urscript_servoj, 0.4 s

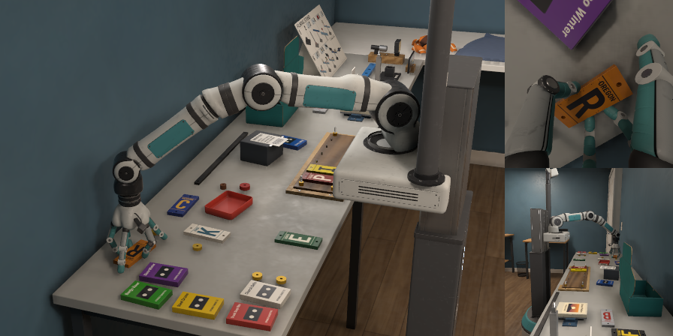R joints -26 72 53 0 55 35, 692 308 14, 0 0 -100, 99 -15 0, 52, tips 0 -34 146, 101 -33 139, 19 29 146, -19 29 145, -98 -31 142. Torso joints 733. Base. Camera -225 1868 1078, 31 -85 -42, -94 -34 -1
servoj([-0.4534, 1.2628, 0.9244, -0.0037, 0.9534, 0.6102])
rq_move(171)
set_thumb([0.000, -0.034, 0.146])
set_index([0.101, -0.033, 0.139])
set_middle([0.019, 0.029, 0.146])
set_ring([-0.019, 0.029, 0.145])
set_little([-0.098, -0.031, 0.142])
set_torso([0.733])
set_base([0.000, 0.000, 0.0000])

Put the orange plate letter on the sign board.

servoj([-0.4476, 1.1467, 1.0248, -0.0063, 0.9643, 0.6231])
rq_move(194)
set_thumb([0.000, -0.017, 0.140])
set_index([0.092, -0.030, 0.144])
set_middle([0.014, 0.016, 0.141])
set_ring([-0.014, 0.017, 0.141])
set_little([-0.100, -0.032, 0.139])
